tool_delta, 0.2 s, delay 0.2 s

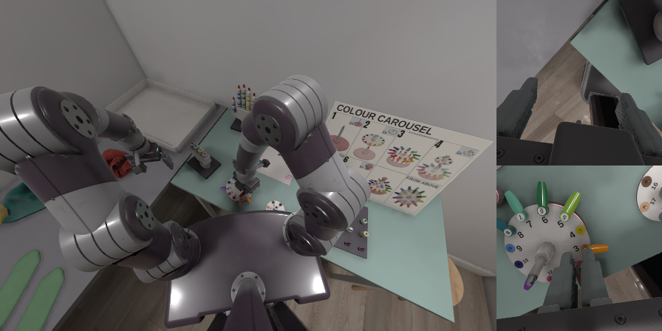R -6 656 267, 1 100 1, 71 0 -70, 11. L -357 567 323, 0 100 1, 99 0 14, 94. Base. Camera 750, 0 86 50, 100 0 0

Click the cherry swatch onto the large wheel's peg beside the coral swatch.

R455469527500499466489 L501499500 B500500500
